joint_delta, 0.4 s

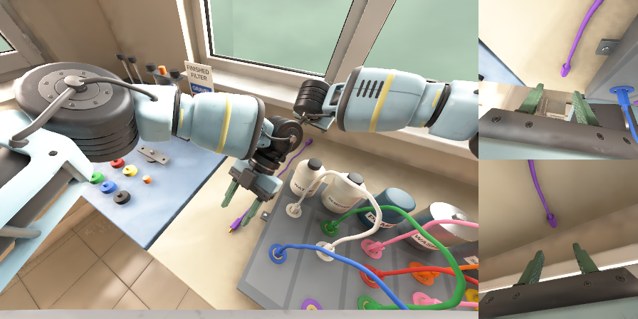R joints 134 28 -112 81 -121 81 -78, 705 -274 89, 49 -46 -74, 69 72 0, 56. L joints 134 -6 -113 77 -50 105 34, 392 9 67, -50 46 -73, -68 -74 0, 56. Torso joints 298. Base. Head 0 48. Camera 226 0 436, 67 0 -74, 0 -100 0

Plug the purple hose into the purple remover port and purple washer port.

R480497493495485486513500 L498501501501497499501500 E500500
